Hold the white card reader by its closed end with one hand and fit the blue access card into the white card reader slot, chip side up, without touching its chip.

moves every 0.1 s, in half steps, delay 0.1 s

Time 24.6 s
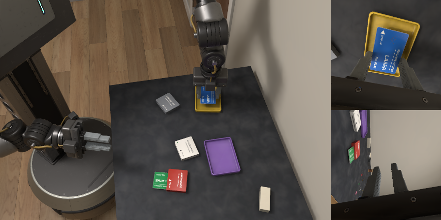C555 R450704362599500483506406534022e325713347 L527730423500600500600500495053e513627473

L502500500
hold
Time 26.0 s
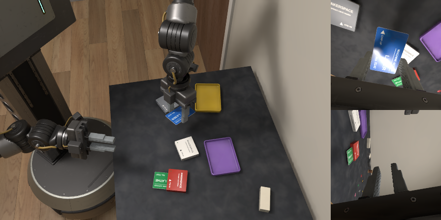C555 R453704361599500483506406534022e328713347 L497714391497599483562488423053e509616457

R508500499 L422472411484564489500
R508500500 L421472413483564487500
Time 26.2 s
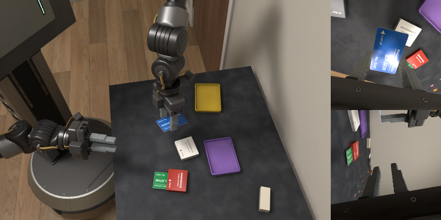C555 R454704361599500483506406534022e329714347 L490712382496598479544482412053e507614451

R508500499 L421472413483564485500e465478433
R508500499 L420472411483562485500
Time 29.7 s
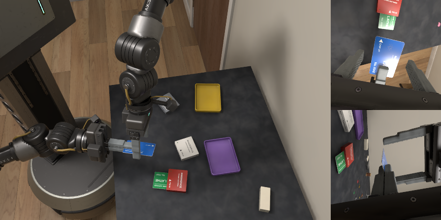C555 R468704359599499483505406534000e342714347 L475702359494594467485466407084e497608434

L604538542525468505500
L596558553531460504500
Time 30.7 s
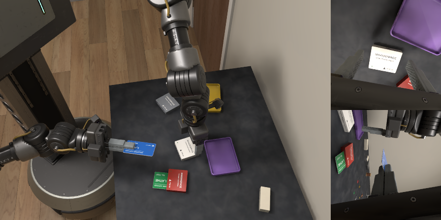C555 R468704359599499483505406534000e342714347 L511728376499600500532501405084e495627428

hold
L500500500
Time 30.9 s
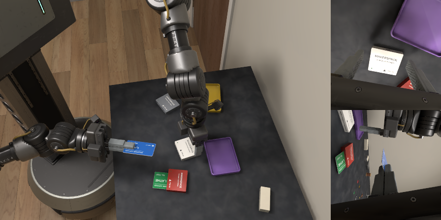C555 R468704359599499483505406534000e342714347 L511729376500600500532500405084e495628428

L500502498
L502514498
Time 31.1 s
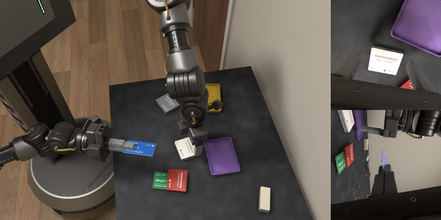C555 R468704359599499483505406534000e342714347 L511729376500600500532500405084e495628428

L501524496
L500534498
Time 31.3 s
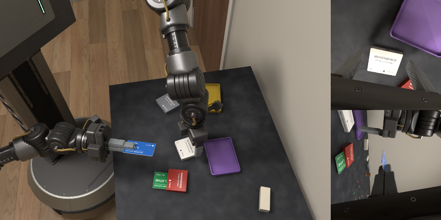C555 R468704359599499483505406534000e342714347 L511731376500600500532500405084e494630427

L500534498500500498500e495538497
L500528500
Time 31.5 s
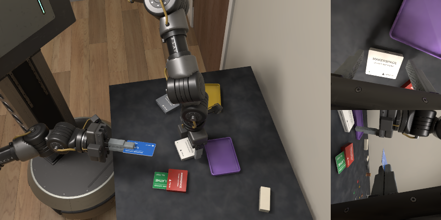C555 R468704359599499483505406534000e342714347 L511734376500600500532500405084e493633426

L500520500
hold
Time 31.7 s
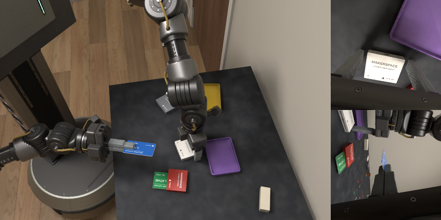C555 R468704359599499483505406534000e342714347 L511737376500600500532500405084e493636427

hold
hold
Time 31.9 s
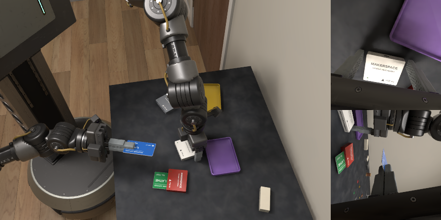C555 R468704359599499483505406534000e342714347 L511737376500600500532500405084e493636426

L500500500500500500460
L500500502500500500460
L500500502500500500460
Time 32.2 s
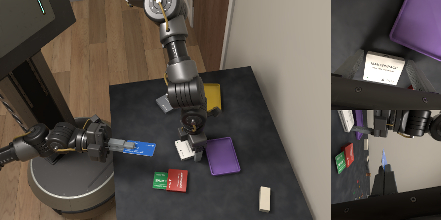C555 R468704359599499483505406534000e342714347 L511737376500600500532500405077e493636426

L500498500500500500460
L500498500500500500490
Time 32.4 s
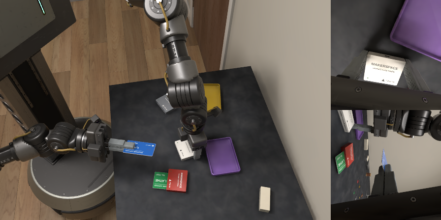C555 R468704359599499483505406534000e342714347 L511737376500600500532500405069e493636427

L500500500500500500490
R498500502502498500500 L500496500500500500490
R493500503506494501500 L498476500
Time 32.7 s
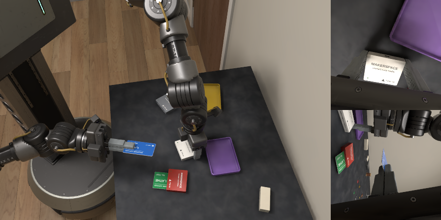C555 R468704359599499484505406534000e342714347 L511737376500600500532500405069e493636427

R487502507513490502500 L496450499500502500500
R479502508520486500500 L484426493500506500500
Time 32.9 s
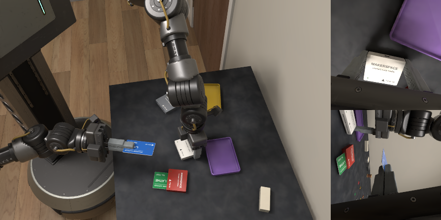C555 R467704359599501487505405530000e340714345 L511733376501600500532500405069e494633427

R474502513524482499500 L469412486500514500500
R470502514528480499500 L453408476500520500500
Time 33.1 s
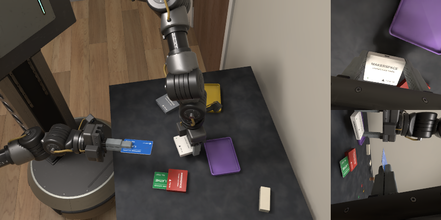C555 R465704360600501490503403525000e339713343 L509727375501600500530500404069e495630428

R470502514528480499500e471476455 L444414474500524500500
R472502513528480499500 L436420471500526502500
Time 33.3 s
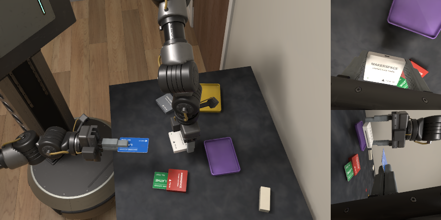C555 R462705362600501499501401514000e334710338 L503717372501600499521499402069e494620428

R478500512526482499500 L432428474500524502500
R492500512520486498500 L435450480500516502500
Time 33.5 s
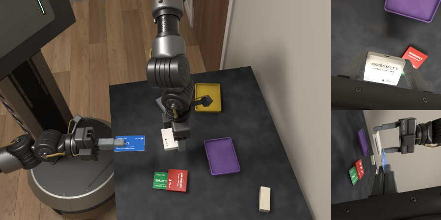C555 R460705363600501504501400507000e333709335 L499711370501600499514499401069e494618427

R506500509510492500500 L447476490
R511500504504496499500 L467494496500502500500
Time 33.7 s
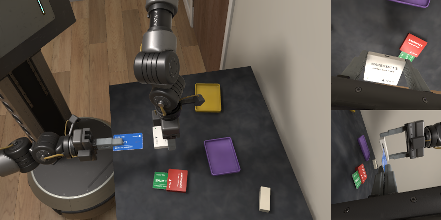C555 R459705364600500508500400501000e332707333 L492707368501600499509499400069e492613426

hold
R502500500
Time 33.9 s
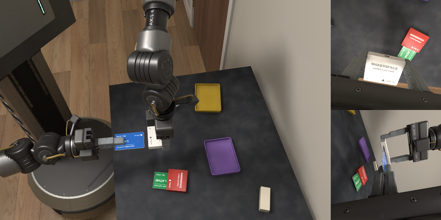C555 R460705364600500509500400500000e333707333 L490706368501600499509499400069e491613425

hold
hold
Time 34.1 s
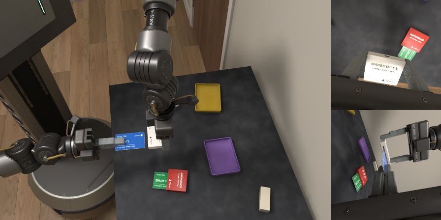C555 R460705364600500509500400500000e333707333 L490706368501600499509499400069e491613425

R502500502
R507500503
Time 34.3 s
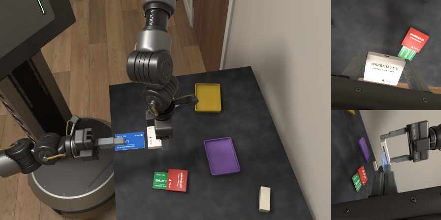C555 R460705364600500509500400500000e333707333 L489706368501600499509499400069e491613425

R509500502498500500500 L500500500
R511500502
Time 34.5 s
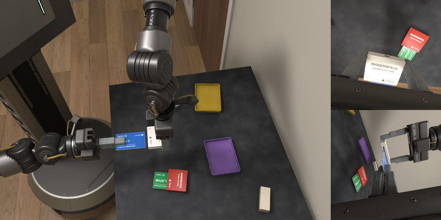C555 R461705364600500509500400500000e333708333 L490706368501600499509499400069e491613425

R511500502
R513500502
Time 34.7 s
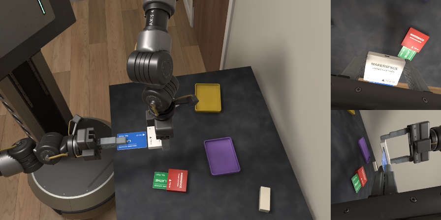C555 R462705364600500509500400500000e334708333 L490706368501600499509499400069e491613425

R513500502
R513500502
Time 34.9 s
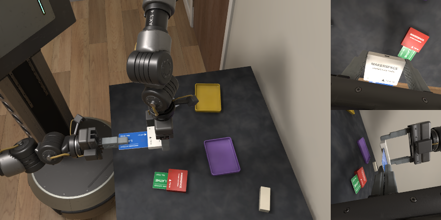C555 R463705364600500509500400500000e336708333 L490706368501600499509499400069e491613425

R513500502
R513500502
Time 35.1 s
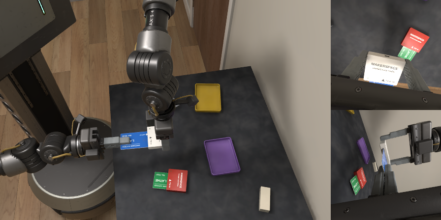C555 R464705365600500509500400500000e337708333 L490706368501600499509499400069e491613425

R513500502
R513500502
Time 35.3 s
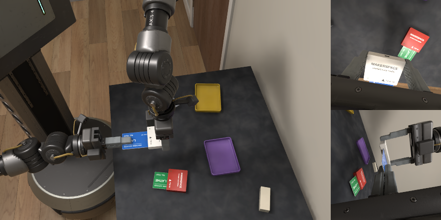C555 R466705365600500509500400500000e338709334 L490706368501600499509499400069e491613425

R513500502
R513500502
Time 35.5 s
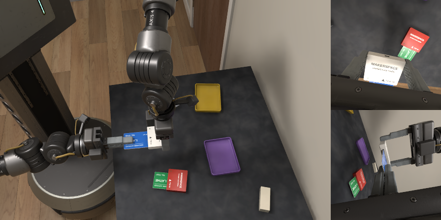C555 R467705365600500509500400500000e339709334 L490706368501600499509499400069e491613425

R513500502
R514500501
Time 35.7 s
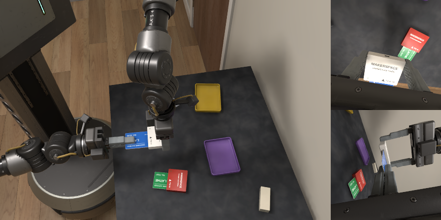C555 R468705365600500509500400500000e341709334 L490706368501600499509499400069e491613425

R514500501
R514500501
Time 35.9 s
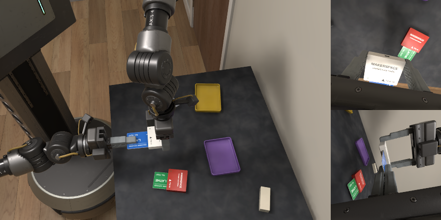C555 R469705365600500509500400500000e342709335 L490706368501600499509499400069e491613425

R514500501
R514500501
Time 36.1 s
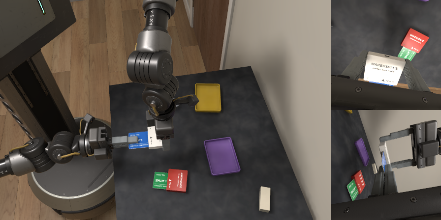C555 R471705365600500509500400500000e343709335 L490706368501600499509499400069e491613425

R514500501
R514500501
